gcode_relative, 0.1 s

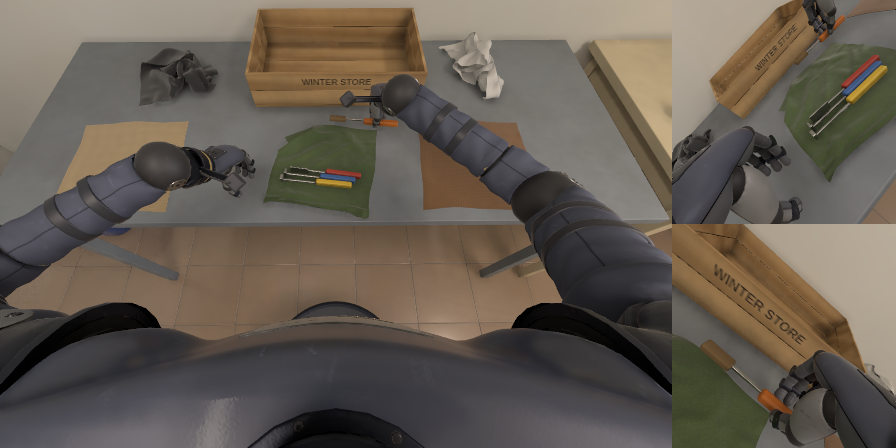R 669 -106 56, 12 0 -99, 99 3 12, 11, tips 15 33 124, 20 60 125, 4 59 125, -12 56 121, -28 56 109. L 450 218 73, 1 0 -100, -96 29 -1, 40, tips 14 -20 124, 21 -74 125, 4 -74 126, -13 -75 121, -27 -77 109. Base. Head 0 66. Camera 110 0 598, 41 0 -91, 0 -100 0

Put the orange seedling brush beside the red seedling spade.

T1 G91 G1 X-15.5 Y14.0 Z1.6 A0.0 B1.5 C-0.5 S0.0
T2 G91 G1 X0.0 Y0.0 Z0.0 A0.0 B0.0 C0.0 S39.8
